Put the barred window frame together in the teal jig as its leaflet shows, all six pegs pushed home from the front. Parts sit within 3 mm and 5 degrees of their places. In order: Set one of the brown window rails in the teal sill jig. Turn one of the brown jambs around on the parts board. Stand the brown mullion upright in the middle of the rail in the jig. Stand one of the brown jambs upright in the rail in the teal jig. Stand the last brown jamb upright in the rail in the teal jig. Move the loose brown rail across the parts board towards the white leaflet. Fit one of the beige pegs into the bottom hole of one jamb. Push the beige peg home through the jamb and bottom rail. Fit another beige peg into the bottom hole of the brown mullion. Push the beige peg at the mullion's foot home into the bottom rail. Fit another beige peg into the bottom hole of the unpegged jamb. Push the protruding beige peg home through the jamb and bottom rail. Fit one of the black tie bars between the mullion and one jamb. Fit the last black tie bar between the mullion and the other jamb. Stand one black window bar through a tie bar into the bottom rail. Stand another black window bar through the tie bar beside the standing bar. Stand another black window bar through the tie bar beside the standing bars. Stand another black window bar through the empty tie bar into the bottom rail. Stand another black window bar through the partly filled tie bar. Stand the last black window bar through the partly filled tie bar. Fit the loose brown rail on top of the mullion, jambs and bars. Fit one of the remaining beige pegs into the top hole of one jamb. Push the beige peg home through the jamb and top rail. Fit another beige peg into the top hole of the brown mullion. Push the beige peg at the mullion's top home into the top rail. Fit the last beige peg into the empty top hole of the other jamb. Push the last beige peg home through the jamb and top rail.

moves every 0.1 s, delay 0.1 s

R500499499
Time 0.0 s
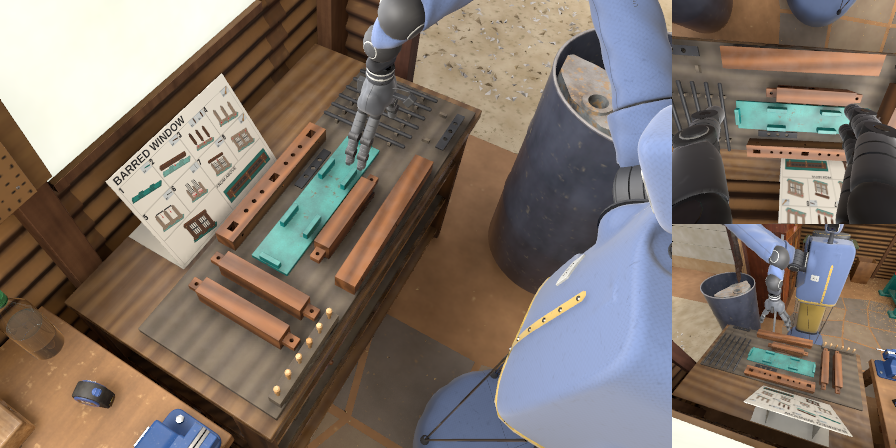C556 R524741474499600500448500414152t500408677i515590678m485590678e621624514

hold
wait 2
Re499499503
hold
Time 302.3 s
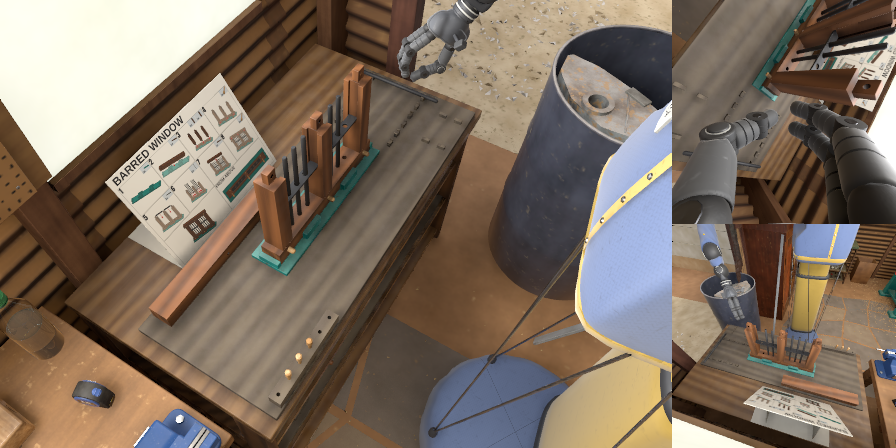C556 R552739527440579487421439493014t500481677i515517678m485517678e695614546

R539545524522496510500
R540543525523497509500
R541543525524497507500
R541542525525498504500
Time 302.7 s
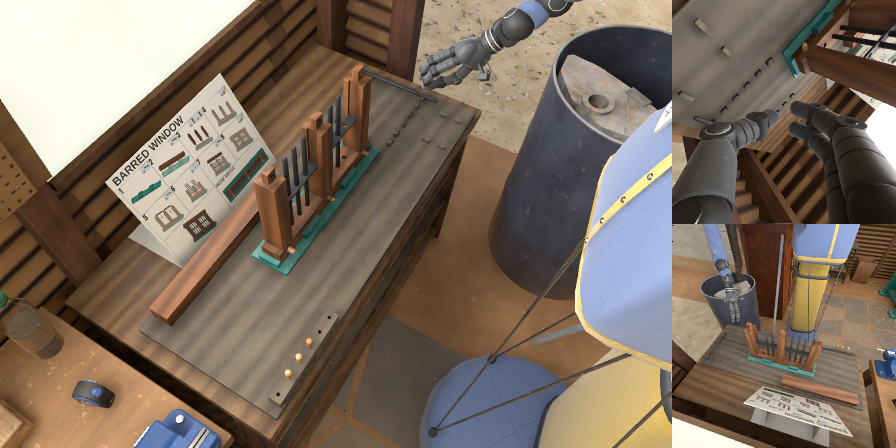C556 R568758539430571508431436466014t500481677i515517678m485517678e703616542

R540541524525499503500e471515511
R537538523525500502500e459521513
R534534523524501501500e452528513
R525534522521502499500e448534511
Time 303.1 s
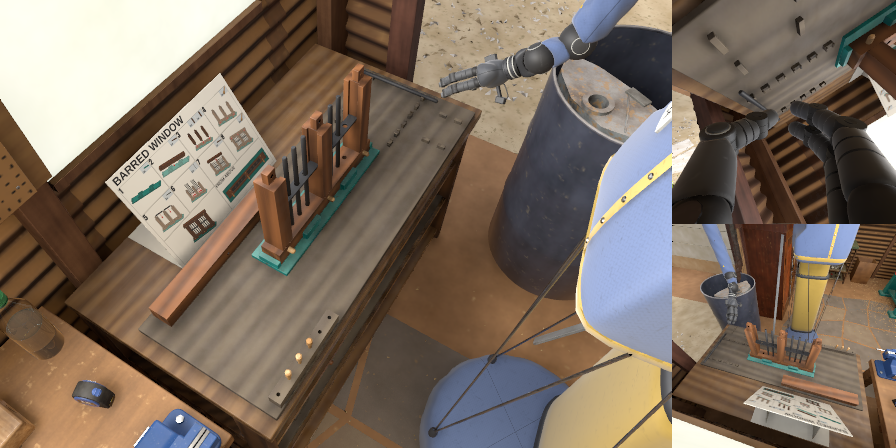C556 R585775551428562531433450444014t500481677i515517678m485517678e694622546

R512532522517502499500
R499525516511501500500
R492516509e480523500
R492507504502501500500e493512499
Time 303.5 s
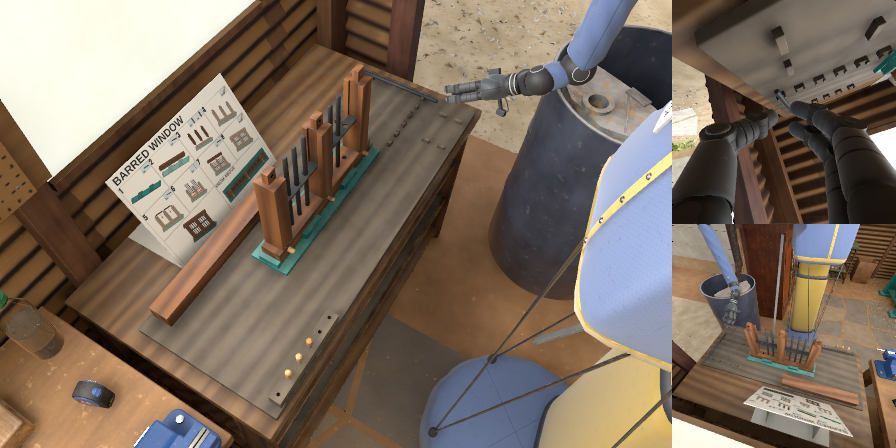C556 R589787560429555544432463436014t500481677i515517678m485517678e676634549

Re497506499
hold
hold
hold
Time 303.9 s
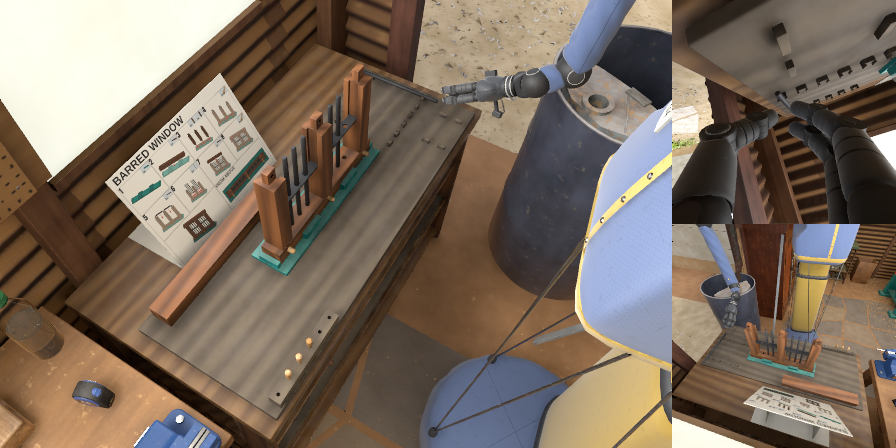C556 R588788561429554545432464436014t500481677i515517678m485517678e675637548

hold
hold
hold
R497505503e497508499
R492513508e495515498
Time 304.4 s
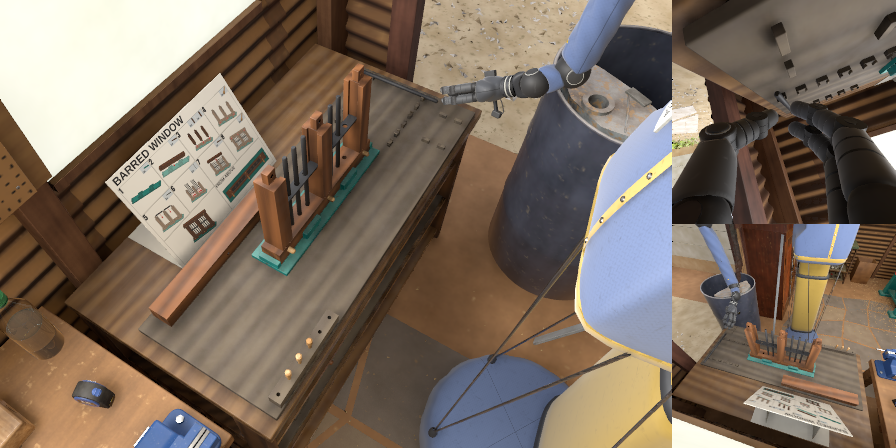C556 R588788561429555545432464436014t500481677i515517678m485517678e674637548

R488518511e493519497
R485519513e494520496
R486515510e496518496
R489509506e500514496
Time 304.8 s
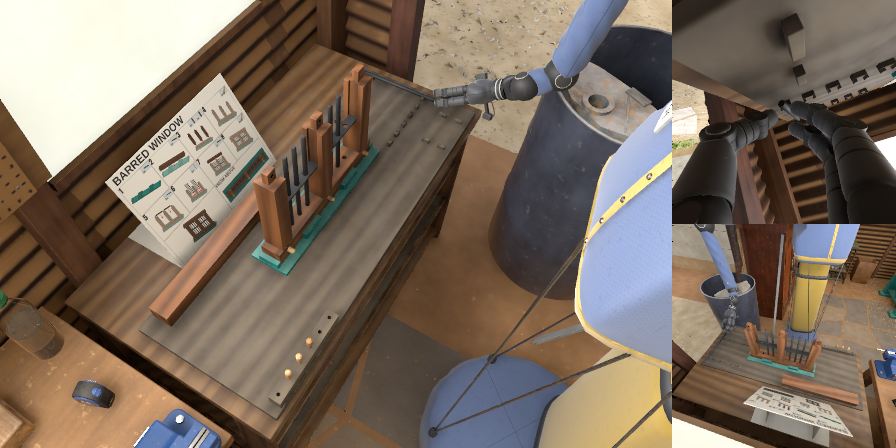C556 R583795566429554545432464436014t500481677i515517678m485517678e672644547

R494502503e500507498
Re500504499
hold
hold
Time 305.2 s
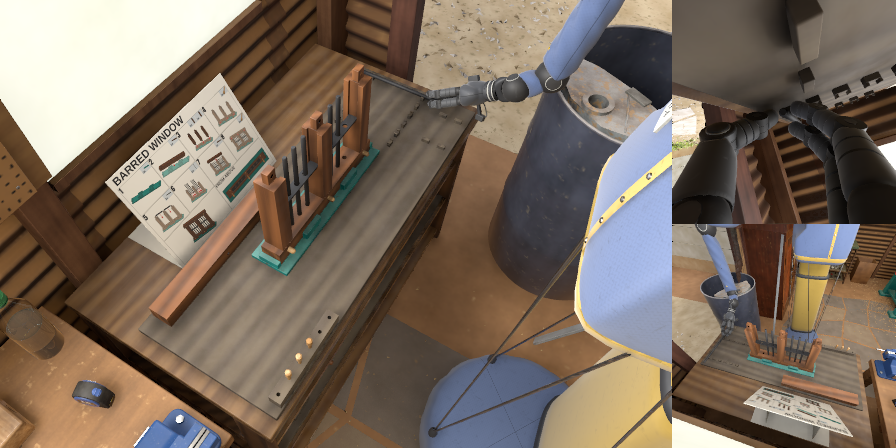C556 R579798568429554545432464436014t500481677i515517678m485517678e673648546

Rt500505500i500496500m500496500
Rm500495500
Rt500506500i500495500m500495500
Rt500506500i500495500m500495500
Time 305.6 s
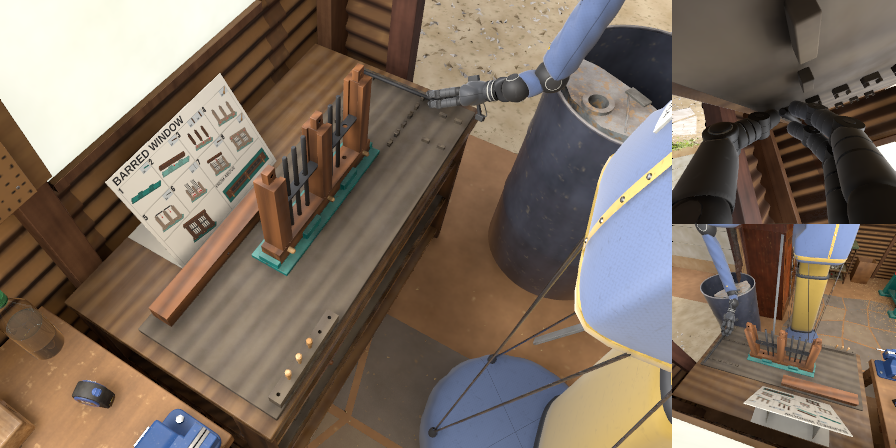C556 R579798568429554545432464436008t500484677i515515678m485514678e673648546

Rt500500499i500500499m500495500
Ri500500499m500495500
Rt500511496i500492497m500495498
Rt500520491i500485494m500489494
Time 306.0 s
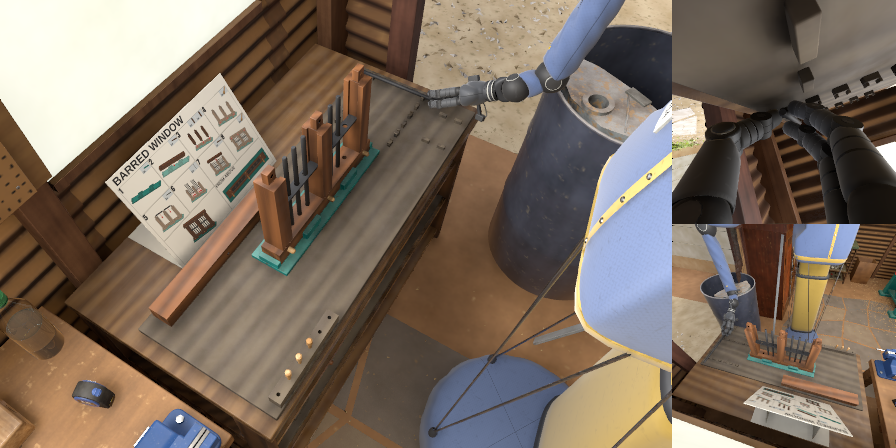C556 R579798568429554545432464436004t500485677i515514678m485509678e673648546

Rt500526487i500479491m500485491
Rt500523488m500488494
Ri500478491
Rt500521489m500492496
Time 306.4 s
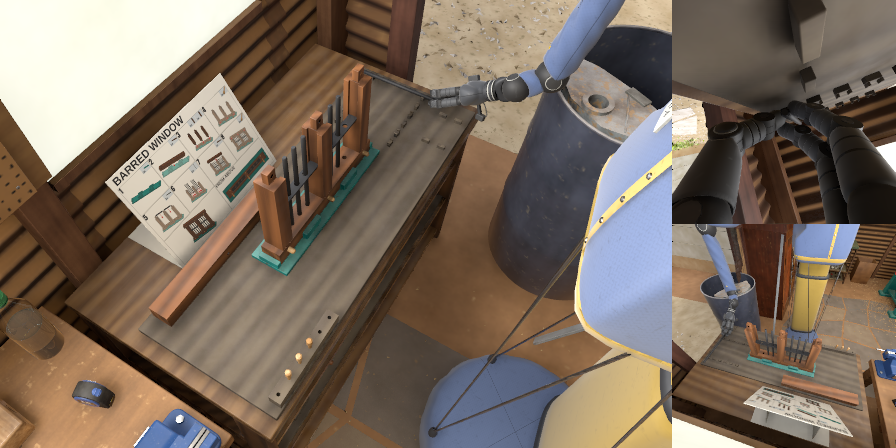C556 R580798569429554545432464436000t500491675i515514678m485501674e673648546

Ri500478490
hold
R499495498499500499500
R499491499498500497500e509491501
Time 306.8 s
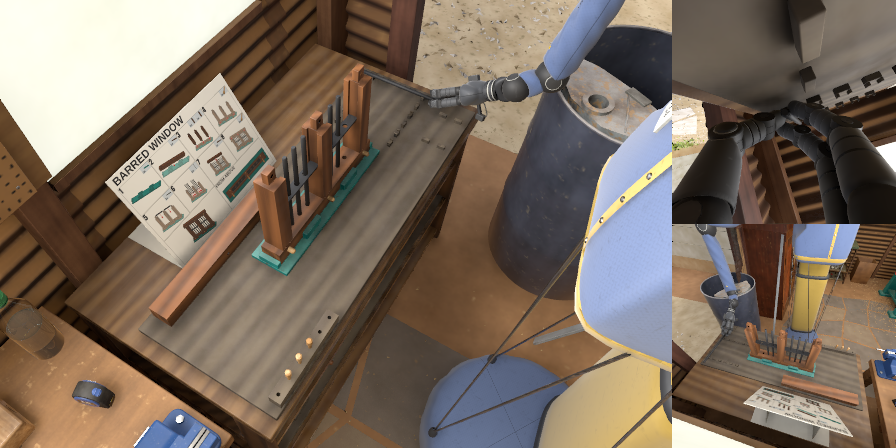C556 R580798569429554545432464436000t500490675i515514678m485501674e673647546

R497483501495500494500e518479502
R496475503492500492500e525468502
R493466506488501490500e526459502
R491462507484502489500e527459500
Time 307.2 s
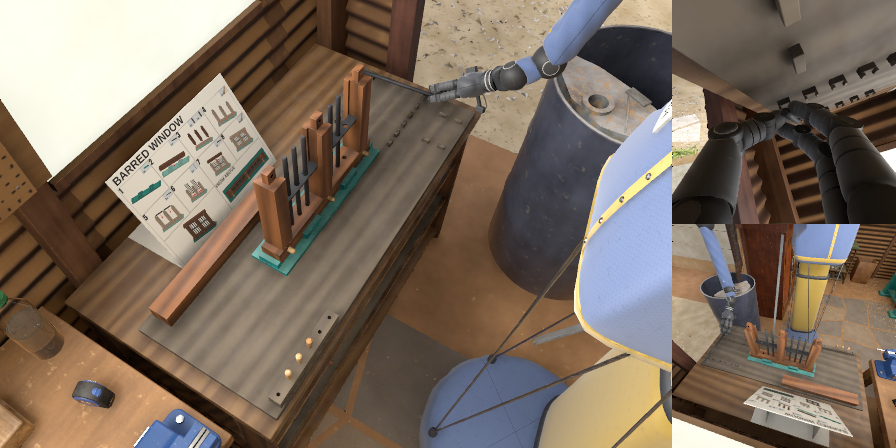C556 R578793569434563541429465439000t500491675i515514678m485501674e680638547

R489459509481502489500e525465498
R488459510479504490500e518473498
R486458512477506491500e507481500
R484458514475508492500
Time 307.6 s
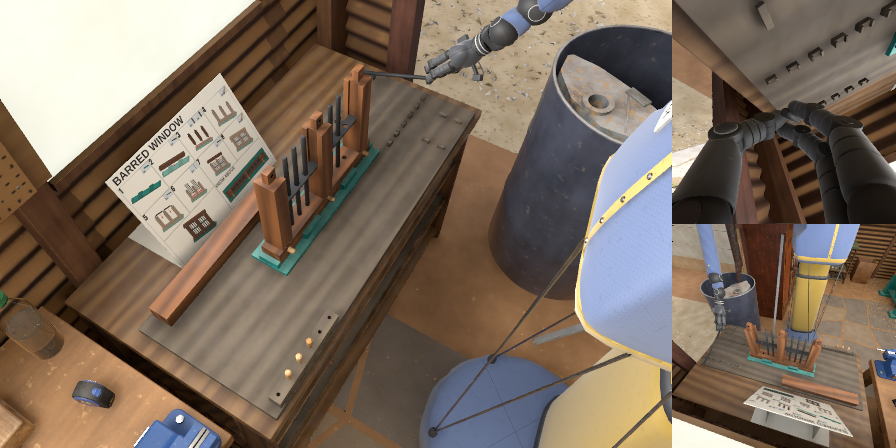C556 R574777573446580525421462452000t500491675i515514678m485501674e691623546

R481458516473511493500
R479462517472514493500
R478465518473516493500
R477468518474518493500t500520490i500477490
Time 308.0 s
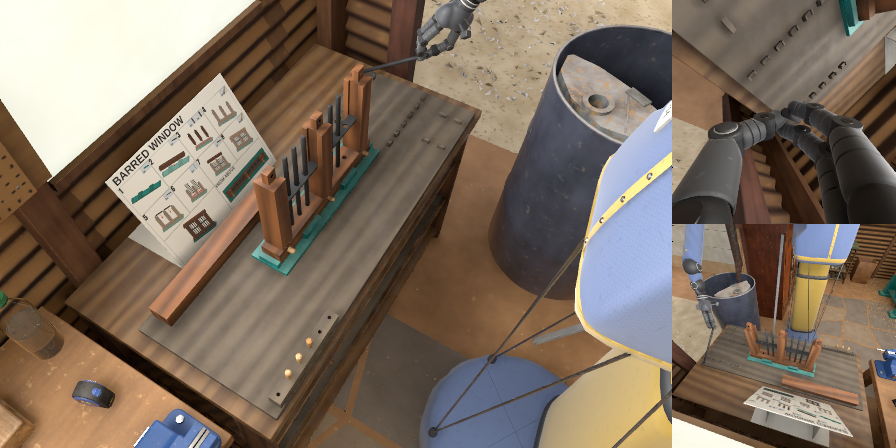C556 R567761579456590499412456481000t500491675i515514678m485501674e688619548

R475470517475519493500
R475474517477520493500
R474477517478521493500e453508507
R474479517480522493500e453507506
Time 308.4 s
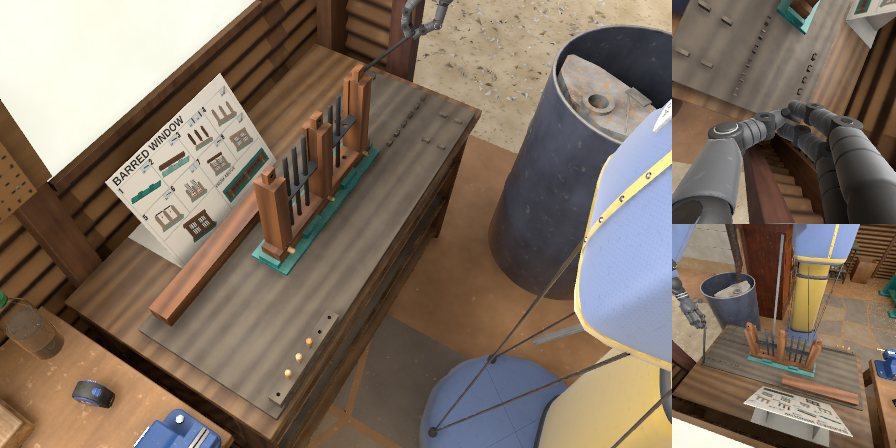C556 R557750586461589477409465522000t500491675i515514678m485501674e674622551

R473481517481523492500e452508503
R474484516483524492500i500476489
R475487515485523492500
R478489514487522492500
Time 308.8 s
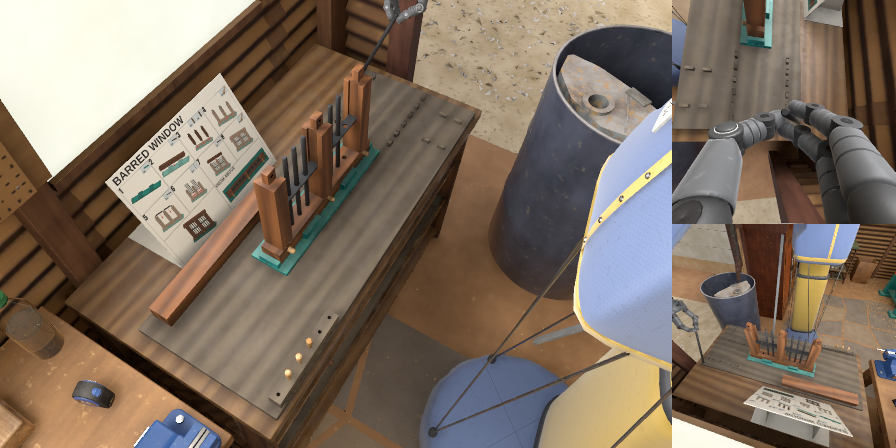C556 R545743594460585465421487559000t500491675i515514678m485501674e656624553

R478490512489521492500
R481493510491519493500
R482493509492517493500
R484492508493516493500
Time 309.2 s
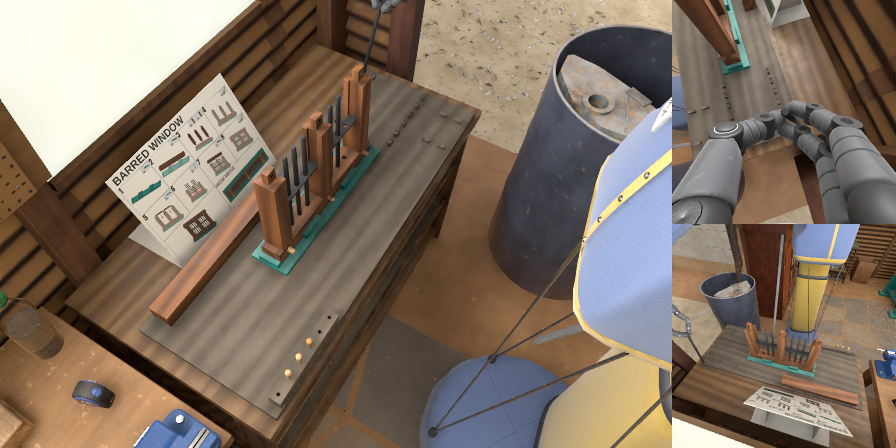C556 R535739600458583463443508582000t500491675i515514678m485501674e643627552

R484488506494515494500
R486482502496512494500e475497498
R486475495497508495500e480488499
R486468483498502497500
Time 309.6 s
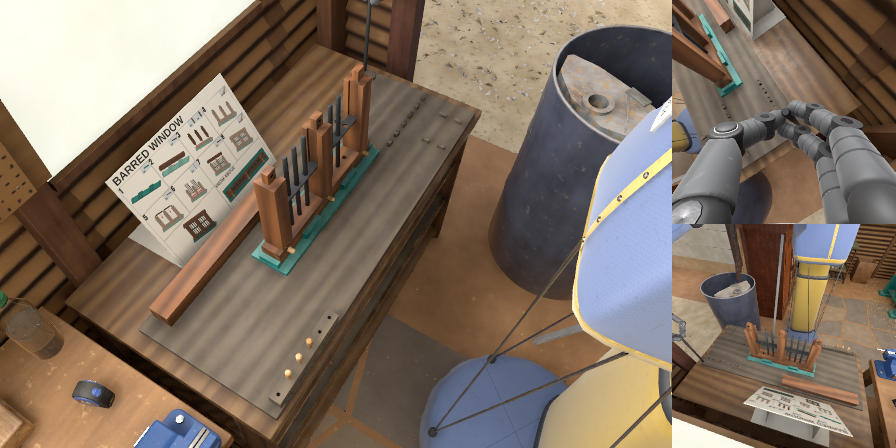C556 R528735603458583464464521591000t500491675i515514679m485501674e634628552

R486465472499496498500i500475488
R486465460499490498500
R484468451500486499500
R482472444500483500500
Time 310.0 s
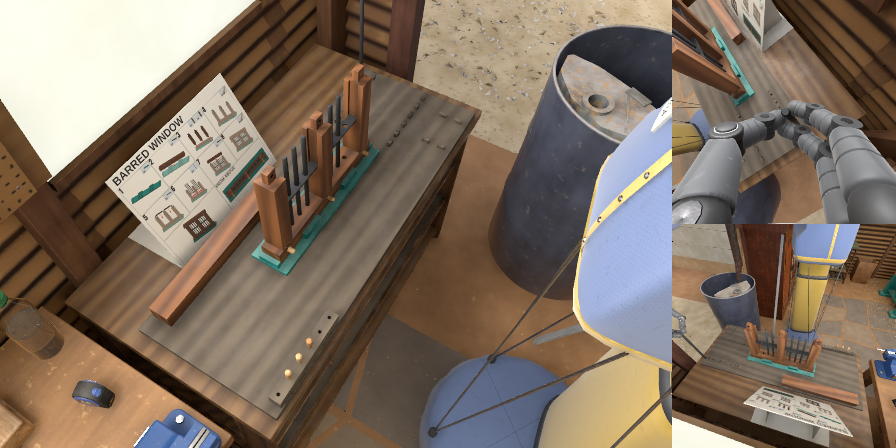C556 R522722593463584461461524589000t500491675i515514679m485501674e634621552

R481474440499482500500e476488499
R481476439499481500500e473487497
R481476439499481500500
R481476439499482499500
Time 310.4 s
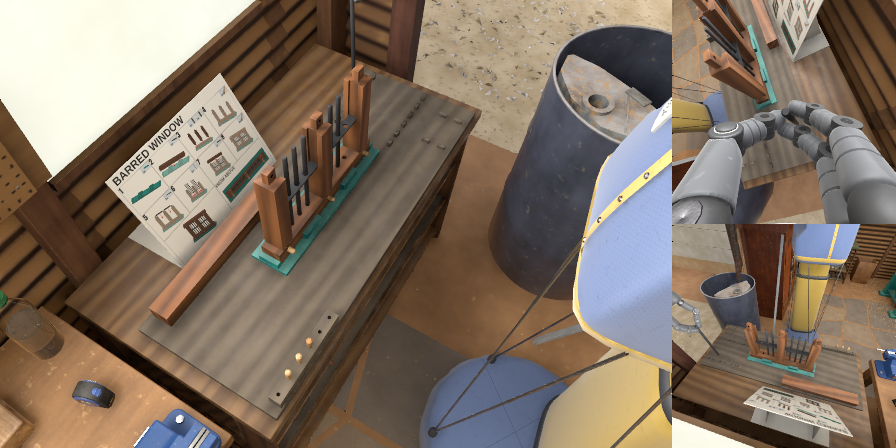C556 R514711568474584453440524576000t500491675i515514679m485501674e630615552

R480475440499482500500
R481476441499482500500e463487493
R481477441499482500500e461476491
R483477441499482500500e461461489
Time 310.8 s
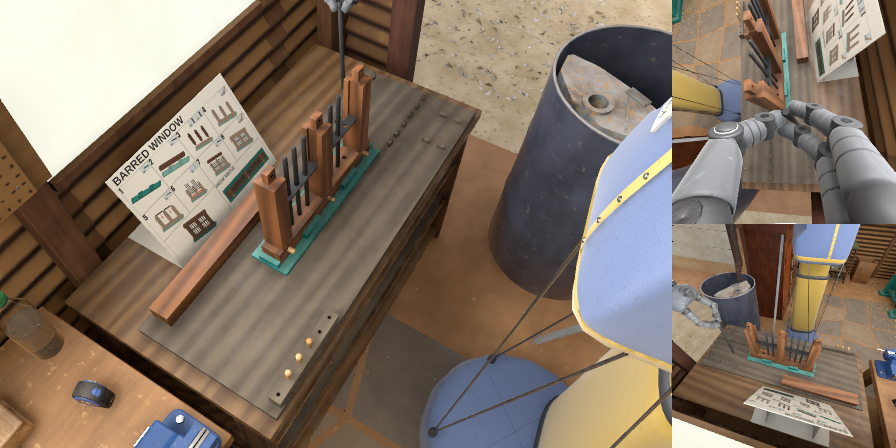C556 R505701543487584448422524558000t500491675i515514678m485501674e619610550

R487478443500483499500t500519491i500474487e463455487
R494478448500486499500e471456487
R501483454499489500500e481463489
R510488462499492500500e494479495
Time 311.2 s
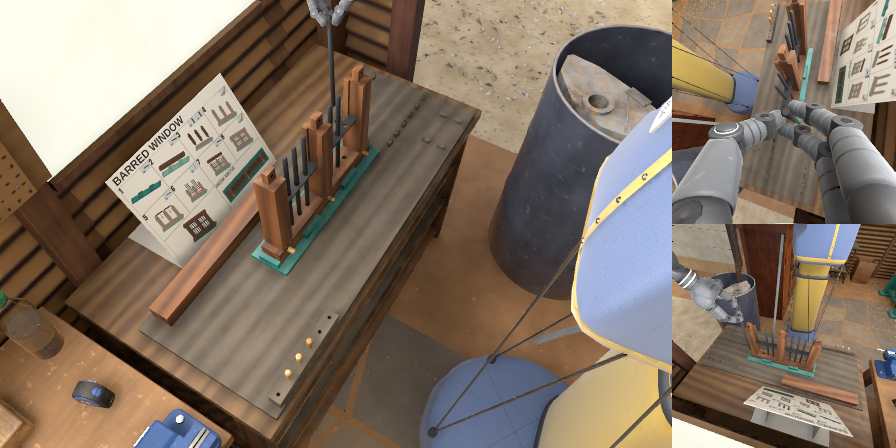C556 R499693518501585447410524537000t500491676i515514678m485501674e606592546

R515492470499495500500e503494500
R517495479499497500500
R515497486
R510497491
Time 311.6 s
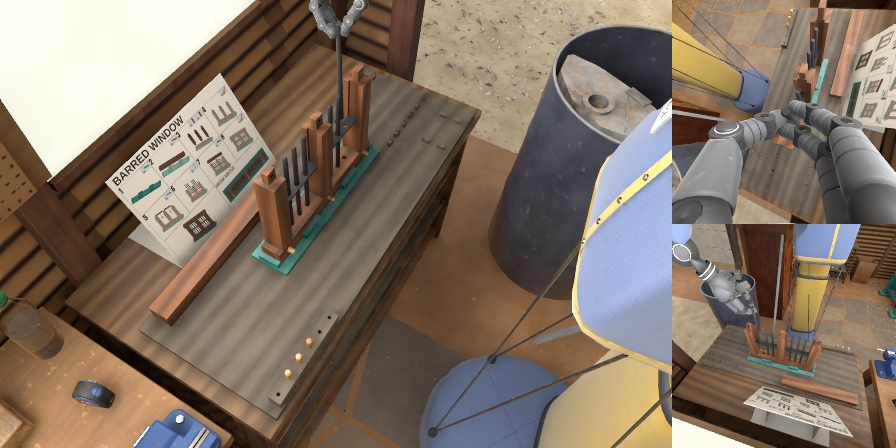C556 R505690505505584446408525529000t500491676i515514678m485501674e608586545

R506498494
hold
hold
hold
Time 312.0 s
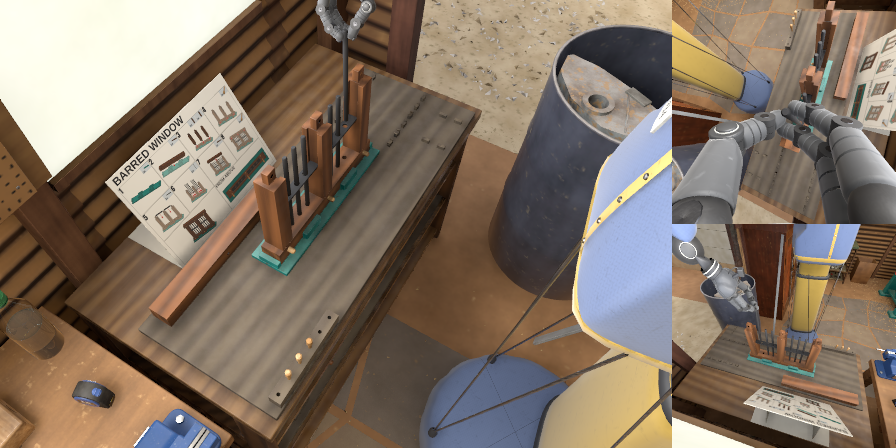C556 R507689503506584446407525529000t500491676i515514678m485501674e611587546

hold
R501498498
hold
hold
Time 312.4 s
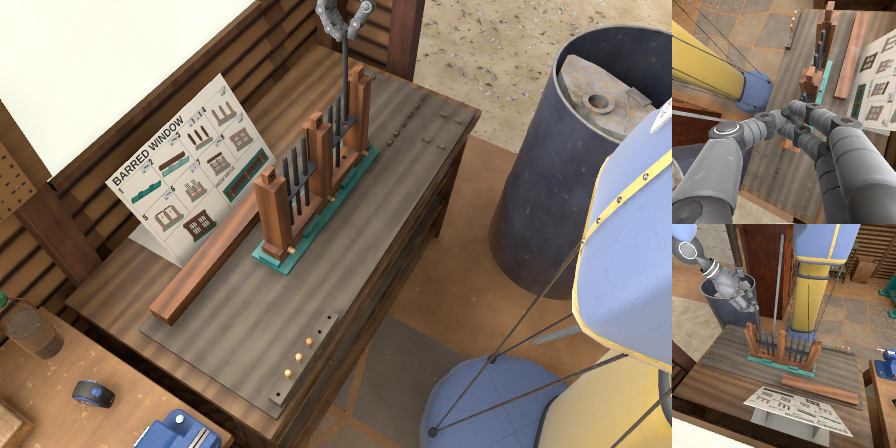C556 R507690503506584446407525529000t500491676i515514678m485501674e611587546

hold
hold
hold
R500499498
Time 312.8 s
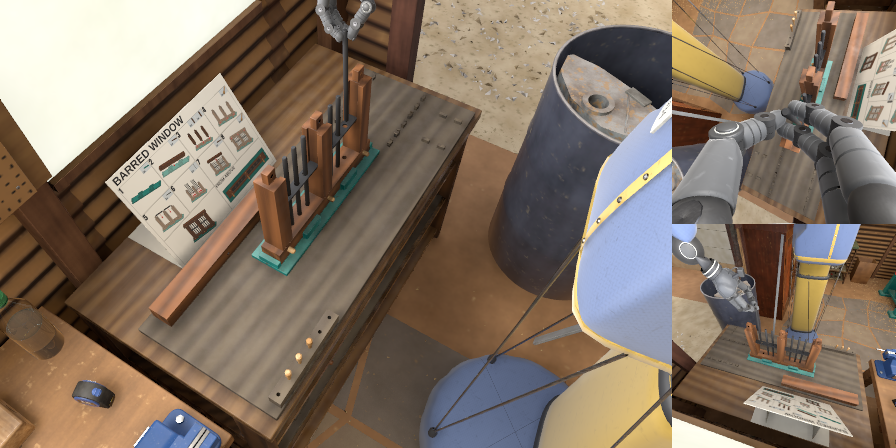C556 R507690503506584446407525529000t500491676i515514678m485501674e611587546

R500500497
R499501496
R499501496
R499500497
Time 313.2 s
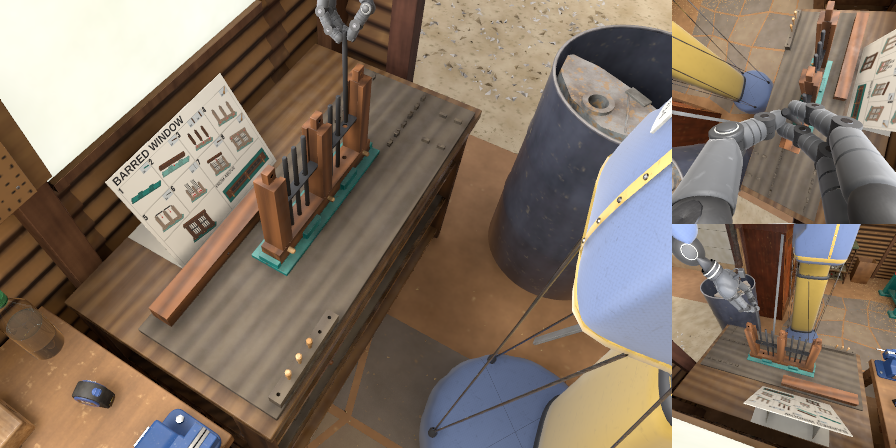C556 R507690502506584446407525529000t500491676i515514678m485501674e610587546

R500500497t500518491i500473486
hold
hold
R500498498
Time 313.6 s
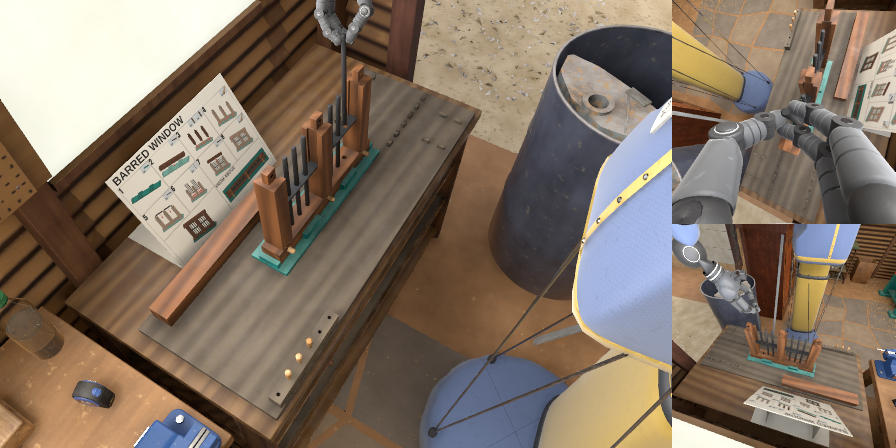C556 R507691502506584446407525529000t500491676i515514678m485501674e610588546

hold
hold
hold
hold
hold
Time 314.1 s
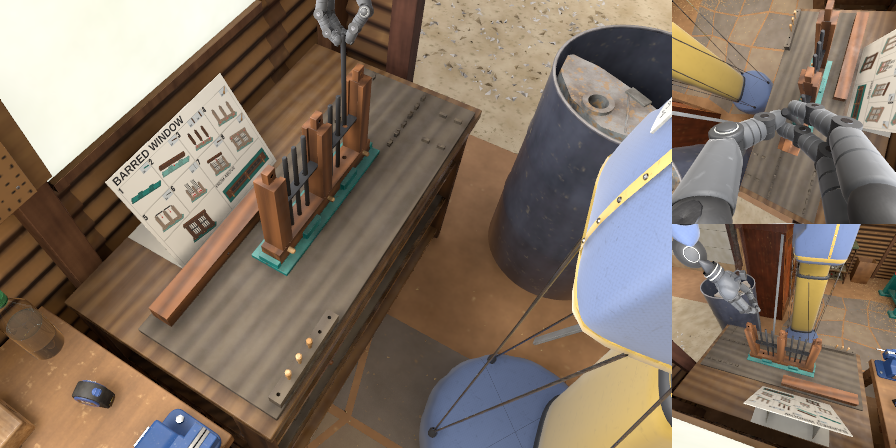C556 R506691502506584446407525529000t500491676i515514678m485501674e609588546

R502498498
R502499498
R502500498
R502500498
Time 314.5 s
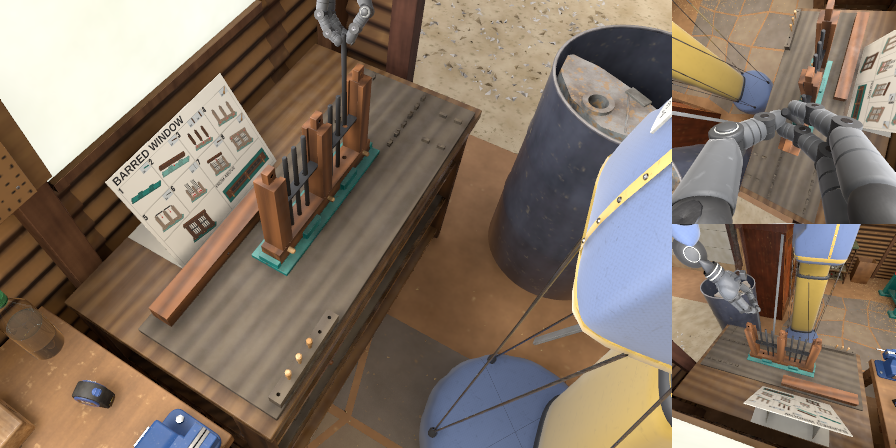C556 R507692502506584446407525529000t500491676i515514678m485501674e610588546

R502499499
R502499499
R501501498
R501502498
